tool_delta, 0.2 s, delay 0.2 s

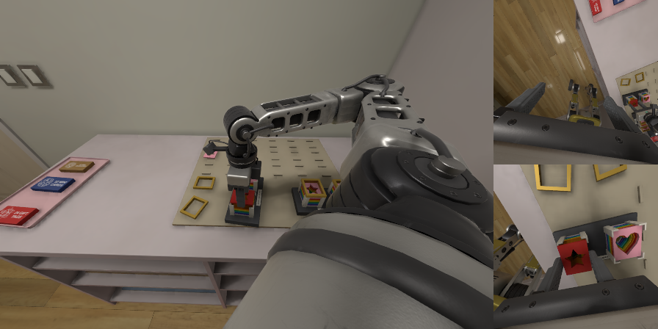R -10 358 296, 1 100 -1, 16 1 99, 50. L -470 -26 41, 0 100 0, 64 0 77, 110. Base. Head -50 40. Camera 1313, 0 64 76, 100 0 0

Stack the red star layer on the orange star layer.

R499501507500500500496 L500500500 B500500500
